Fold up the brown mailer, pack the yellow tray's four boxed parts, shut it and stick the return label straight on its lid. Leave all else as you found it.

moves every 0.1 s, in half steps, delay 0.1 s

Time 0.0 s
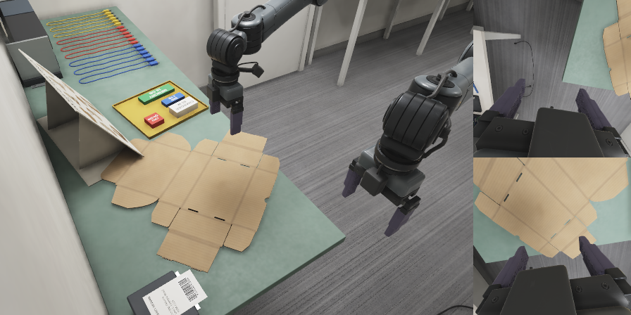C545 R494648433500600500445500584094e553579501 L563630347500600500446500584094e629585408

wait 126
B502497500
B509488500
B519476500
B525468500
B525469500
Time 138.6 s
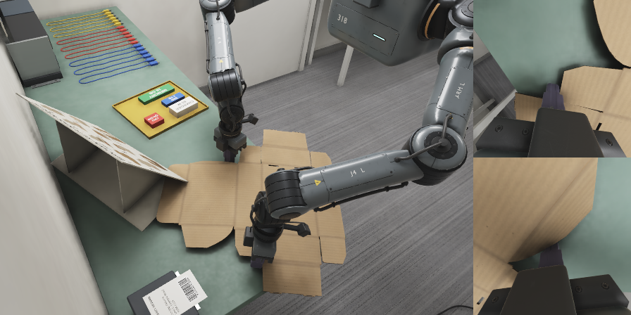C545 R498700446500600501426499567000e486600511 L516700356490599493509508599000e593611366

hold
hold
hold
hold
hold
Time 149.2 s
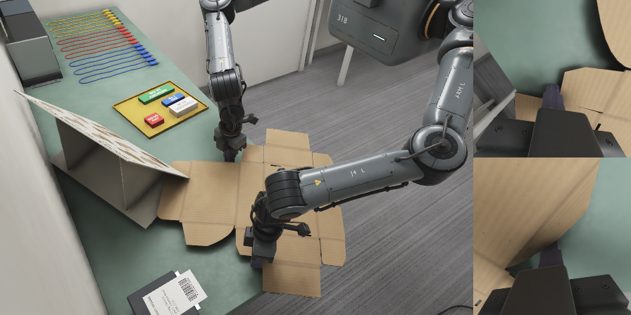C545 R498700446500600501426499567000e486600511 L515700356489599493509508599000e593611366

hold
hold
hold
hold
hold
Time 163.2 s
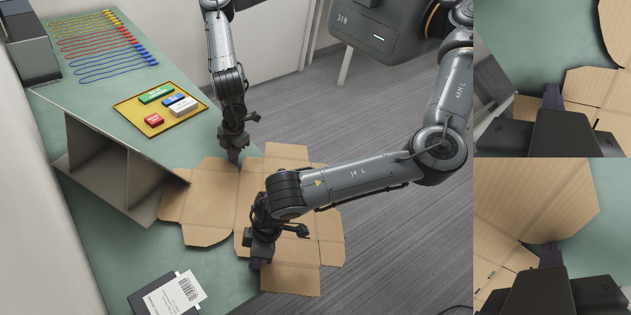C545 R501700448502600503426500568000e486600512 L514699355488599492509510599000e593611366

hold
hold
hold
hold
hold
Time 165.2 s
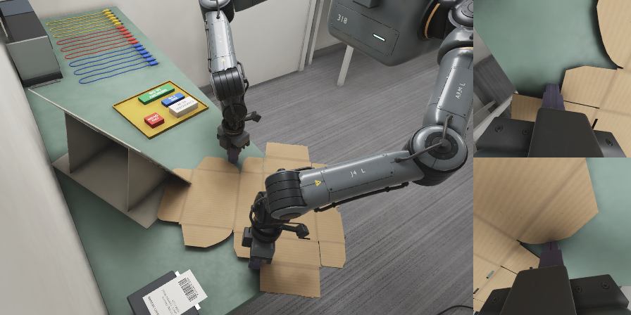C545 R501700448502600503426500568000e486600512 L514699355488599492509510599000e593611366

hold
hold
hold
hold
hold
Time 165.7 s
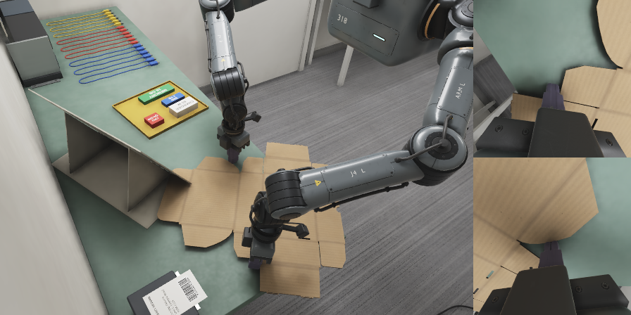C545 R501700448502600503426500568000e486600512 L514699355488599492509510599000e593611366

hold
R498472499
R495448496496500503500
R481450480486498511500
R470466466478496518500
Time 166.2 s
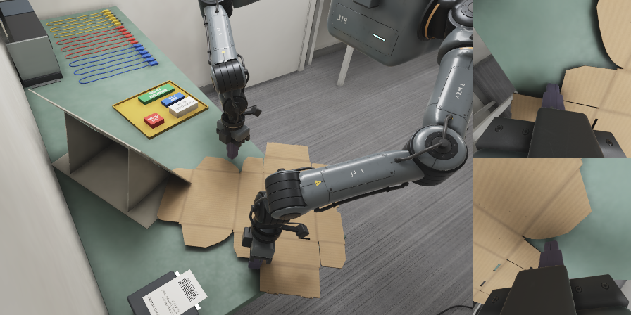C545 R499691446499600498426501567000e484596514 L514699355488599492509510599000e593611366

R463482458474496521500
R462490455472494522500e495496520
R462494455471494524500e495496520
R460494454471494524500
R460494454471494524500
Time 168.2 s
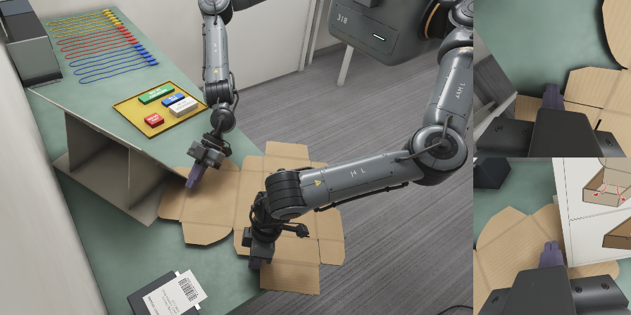C545 R469692412457566438418500557000e485603519 L514699355488599492509510599000e593611366

hold
hold
hold
hold
hold
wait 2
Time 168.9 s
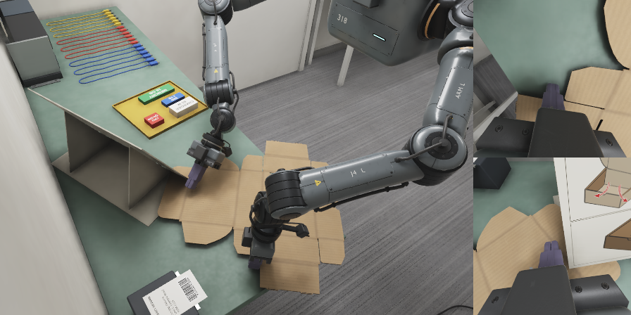C545 R469692412457566438418500557000e485603519 L514699355488599492509510599000e593611366

hold
hold
hold
hold
hold
hold
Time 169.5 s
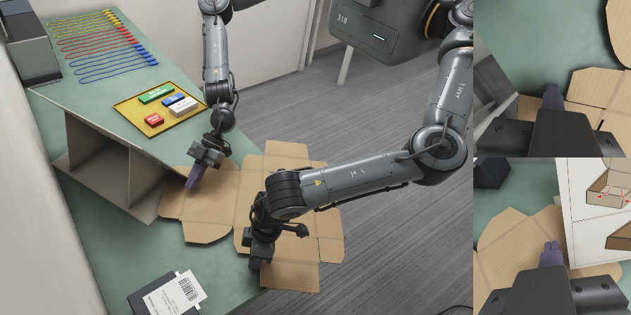C545 R469692412457566438418500557000e485603519 L514699355487599492509510599000e593611366

hold
hold
hold
hold
hold
hold
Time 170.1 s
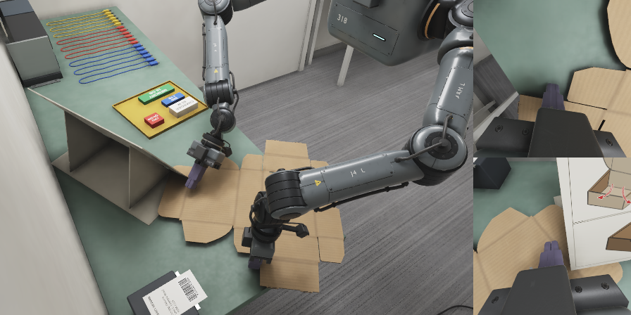C545 R469692412457566438418500557000e485603519 L514699355487599492509510599000e593611366

hold
hold
hold
hold
hold
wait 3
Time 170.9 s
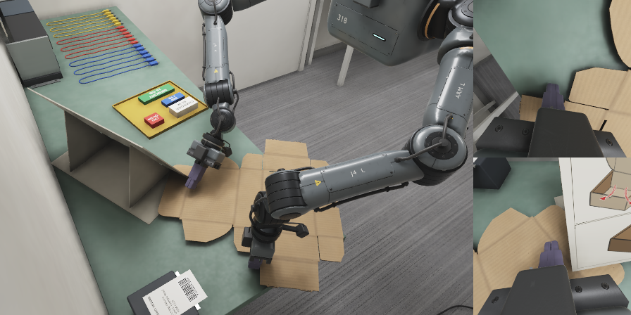C545 R469692412457566438418500557000e485603519 L514699355487599492509510599000e593611366

hold
hold
hold
hold
hold
hold
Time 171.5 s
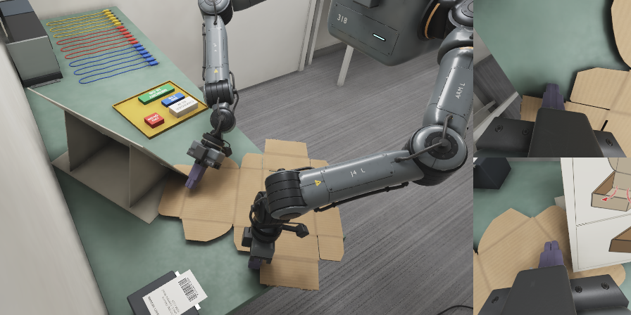C545 R469692412457566438418500557000e485603519 L514699355487599492509509599000e593611366

R498500504 L503502499
R497500507 L505502498499502497500
R496500509 L506502496
R497502507 L506502496499500497500
R497502505499500502500 L509504495499500497500
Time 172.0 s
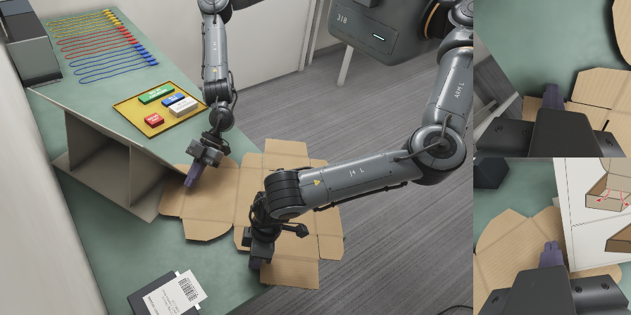C545 R468692414457566438418500557000e484603520 L514700355489599492509510599000e593611366

R497500507501502503500 L510504494
R497500507 L511504492497502496500
R497500505 L512504493
R497500507 L512504493497500496500
R497500505e497492501 L511504492497500496500
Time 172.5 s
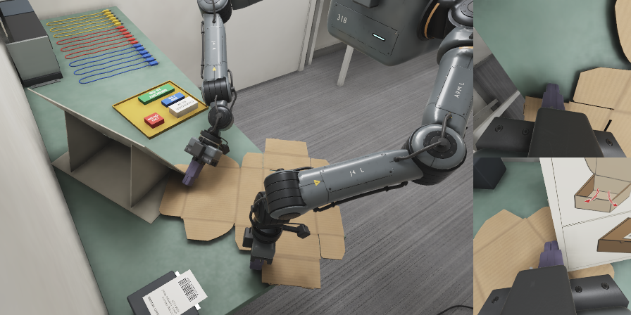C545 R466692415456566439418499558000e484603522 L515700355490599491510510599000e593611366

R495502506502502501500 L511504492
R494502508 L511504492497502496500
R491500509 L513506491
R489500510501502503500 L513506491495500496500
R487502509 L514506489496500494500
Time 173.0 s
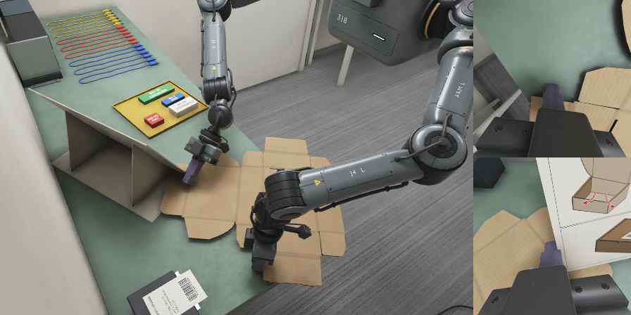C545 R466692417455566439419498558000e483602522 L516700354491599490511511599000e593610366

R486502511 L514506489
hold
L513506491
hold
hold
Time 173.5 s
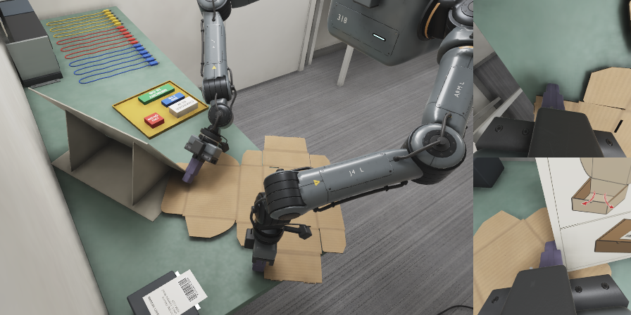C545 R466692418455566439419497558000e483602523 L517700354492599490512511599000e592610366

hold
hold
hold
hold
hold
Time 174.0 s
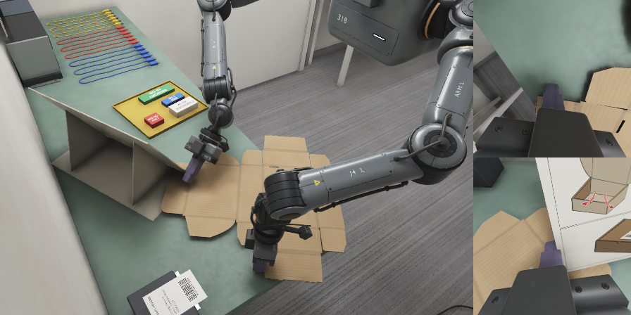C545 R466692418455565439419497558000e483602523 L517700353492599489512512599000e592610366

hold
hold
hold
hold
hold
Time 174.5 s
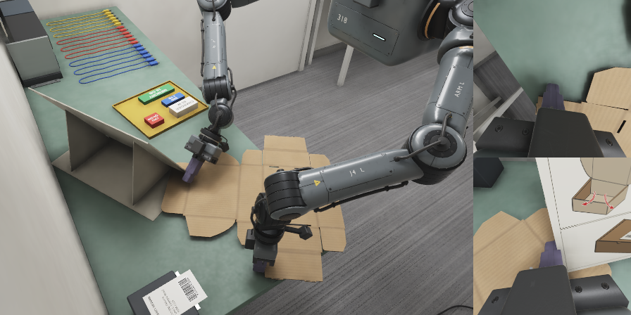C545 R466692418455565440419497558000e483602523 L517700353492599489512512599000e592610366

hold
hold
hold
hold
hold
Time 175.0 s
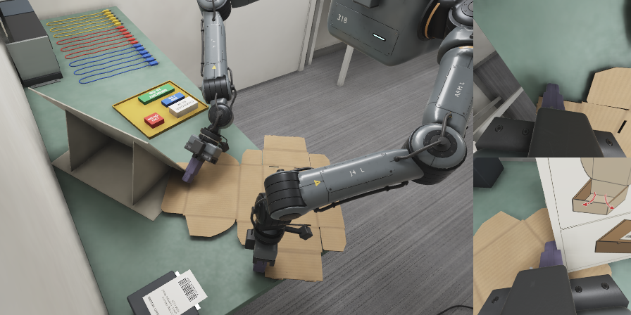C545 R466692418455565439419497558000e483601523 L517700353492599489512512599000e592610366

hold
hold
hold
hold
hold
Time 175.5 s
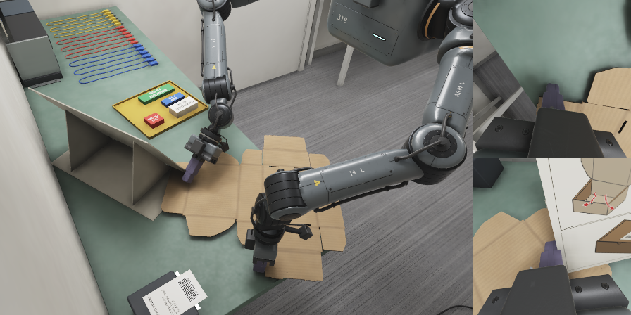C545 R466692418455565440419497558000e483601523 L517700353492599489512512599000e592610366

hold
hold
hold
hold
R488502501
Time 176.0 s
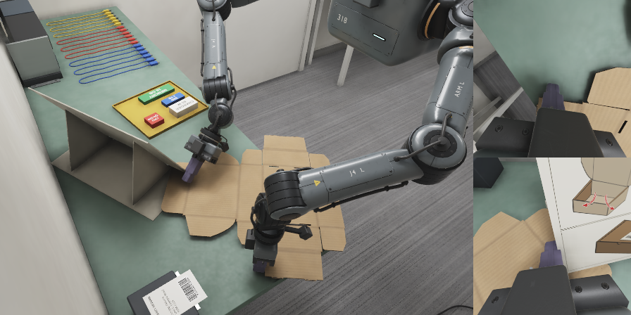C545 R466692418454565440419497558000e483601523 L517700353492599489512512599000e592610366

hold
hold
hold
hold
hold
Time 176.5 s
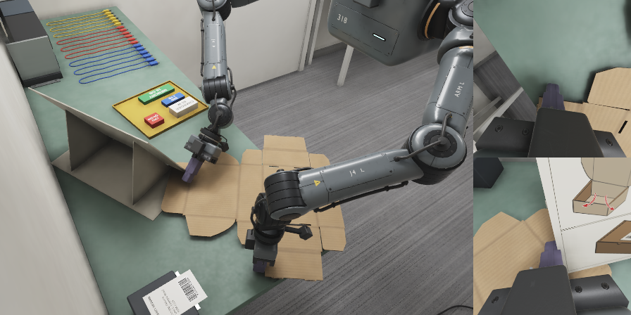C545 R466692418454565439419497558000e483601523 L517700353492599489512512599000e592610366

hold
hold
hold
hold
hold
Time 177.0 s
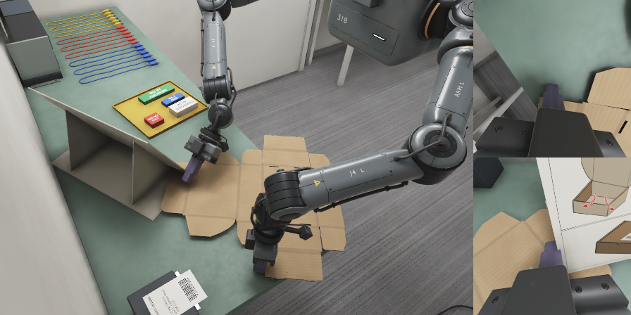C545 R466692418454565439419497558000e483601523 L517700353492599489512512599000e592610366

hold
hold
hold
hold
hold
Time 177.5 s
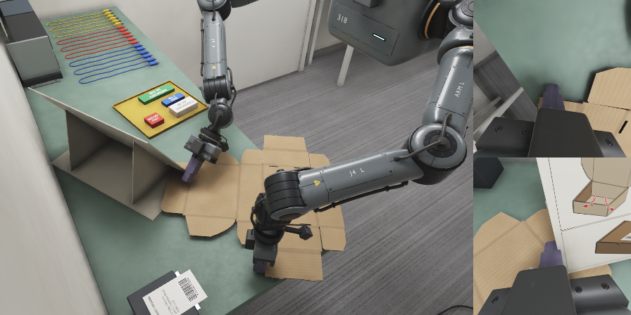C545 R466692418454565439419497558000e483601523 L517700353492599489512512599000e592610366

hold
hold
hold
hold
hold
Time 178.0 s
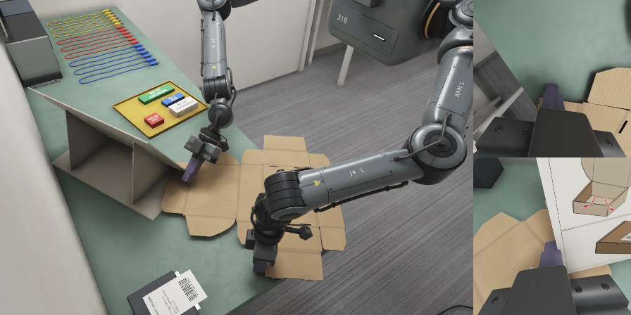C545 R466692418454565439419497558000e483601523 L517700353492599489512512599000e592610366

hold
hold
hold
hold
hold
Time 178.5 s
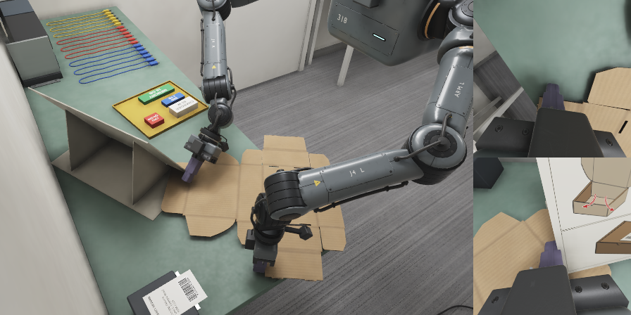C545 R466692418454565439419497558000e483601523 L517700353492599489512512599000e592610366

hold
hold
hold
hold
hold
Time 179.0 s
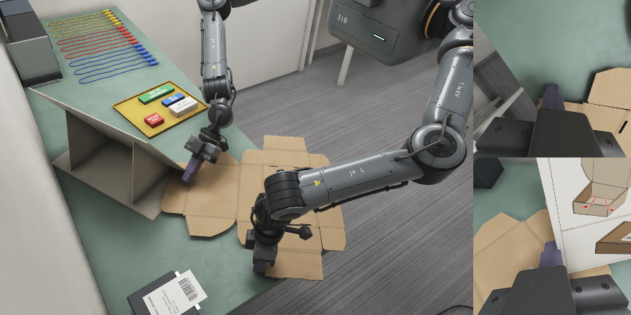C545 R466692418454565439419497558000e483601523 L517700353492599489512512599000e592610366

hold
hold
hold
hold
hold
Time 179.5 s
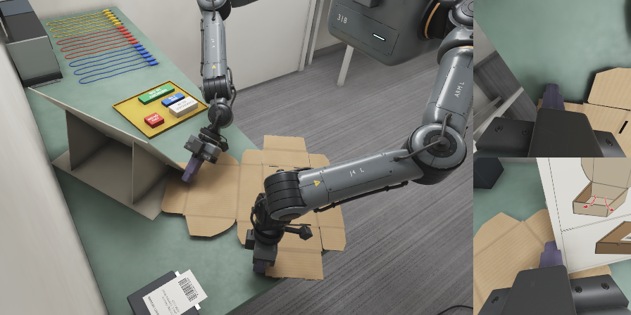C545 R465692418454565439419497558000e483601523 L517700353492599489512512599000e592610366

hold
hold
hold
hold
hold
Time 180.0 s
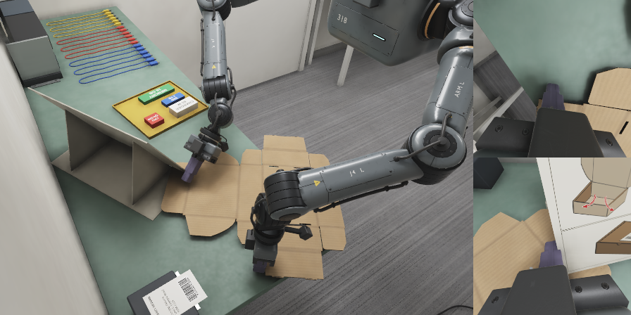C545 R465692418454565439419497558000e483601523 L517700353492599489512512599000e592610366

hold
hold
hold
hold
hold
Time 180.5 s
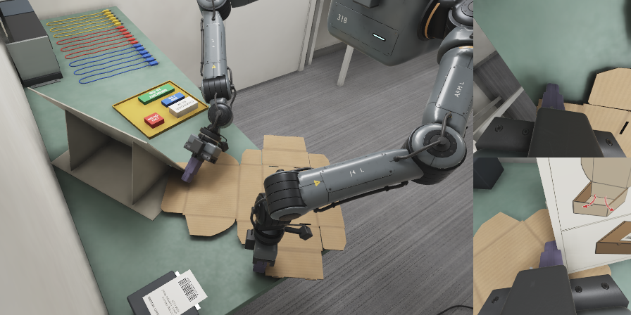C545 R465692418454565439419497558000e483601523 L517700353492599489512512599000e592610366

hold
hold
hold
hold
hold
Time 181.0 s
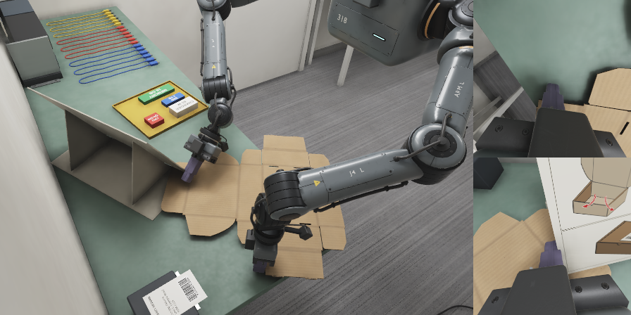C545 R465692418454565439419497558000e483601523 L517700353492599489512512599000e592610366

hold
hold
hold
hold
hold
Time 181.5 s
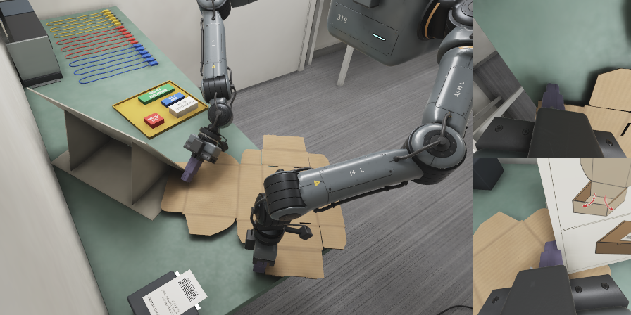C545 R465691418454565439419497558000e483601523 L517700353492599489512512599000e592610366

hold
hold
hold
hold
hold
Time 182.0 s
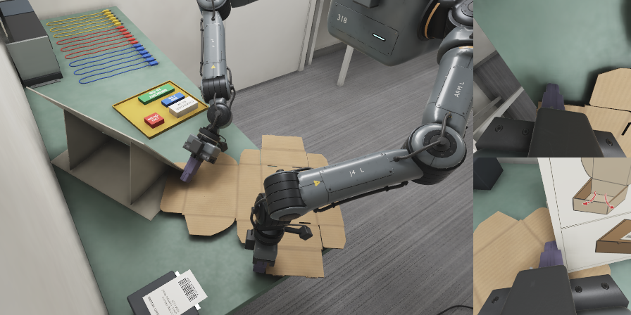C545 R464692418454565440419497558000e483601523 L517700353492599489512512599000e592610366

hold
hold
hold
hold
hold
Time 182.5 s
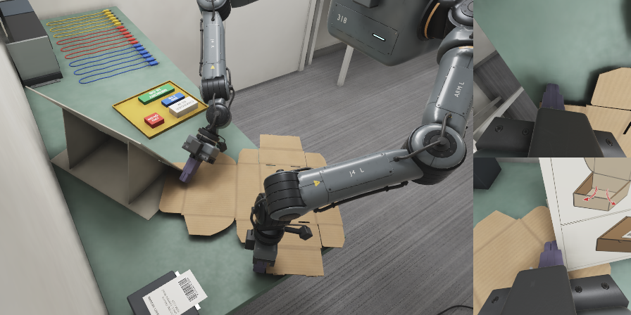C545 R464692418454565440419497559000e483601523 L517700353492599489512512599000e592610366

hold
hold
hold
hold
hold
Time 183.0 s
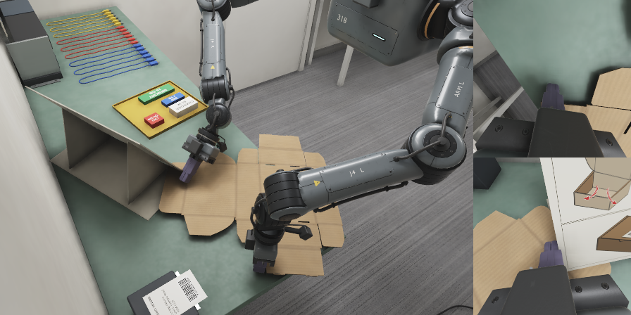C545 R464692418454565440419497559000e483601523 L517700353492599489512512599000e592610366

hold
hold
hold
hold
hold
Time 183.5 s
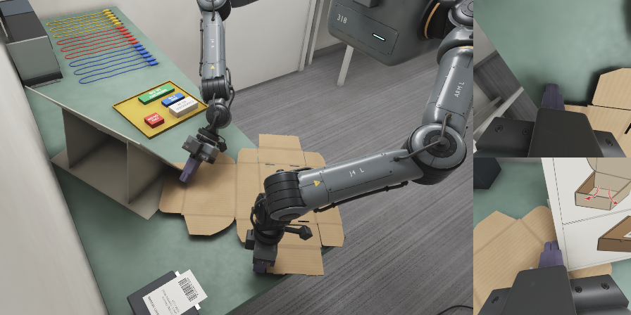C545 R464692418454565440419497559000e483601523 L517700353492599489512512599000e592610366

hold
hold
hold
hold
hold
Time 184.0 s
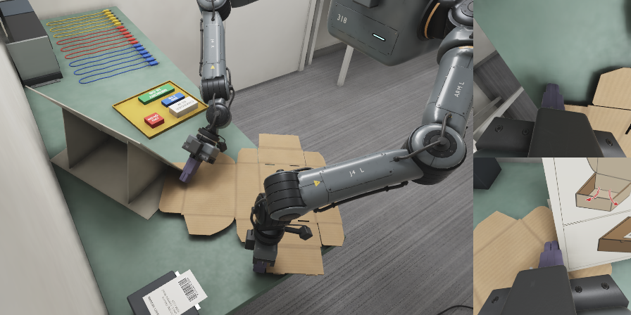C545 R464692418454565440419497559000e483601523 L517700353492599489512512599000e592610366

hold
hold
hold
hold
R505502503500498500500 L503484499498500499500
